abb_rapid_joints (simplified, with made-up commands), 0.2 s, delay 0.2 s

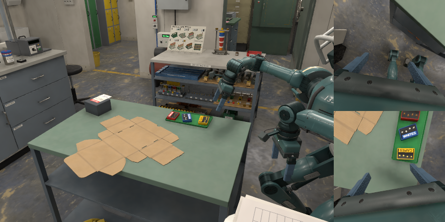R joints 101 49 -85 106 -96 89 -123, 506 -207 153, 35 1 -94, 1 -100 0, 110. L joints 131 63 -117 126 -70 89 -122, 348 252 130, -1 1 -100, -1 -100 -1, 110. Torso joints 251. Base. Camera 701 959 706, 5 -89 -45, -100 -4 -3
T_ROB_R: MoveAbsJ [101.2,49.0,-85.4,106.4,-96.1,89.2,-123.2], v10, fine, tool0;
T_ROB_R: g_MoveTo 110.0;
T_ROB_L: MoveAbsJ [130.6,62.5,-117.0,125.6,-69.6,88.6,-122.2], v10, fine, tool0;
T_ROB_L: g_MoveTo 110.0;
Set_torso [251.0];
Set_base [0.0,0.0,0.0];

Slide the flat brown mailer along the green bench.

T_ROB_R: MoveAbsJ [101.2,49.1,-85.3,106.5,-96.1,89.3,-123.1], v200, fine, tool0;
T_ROB_L: MoveAbsJ [130.7,62.6,-116.9,125.7,-69.6,88.6,-122.1], v200, fine, tool0;
Set_base [27.3,57.8,0.2];
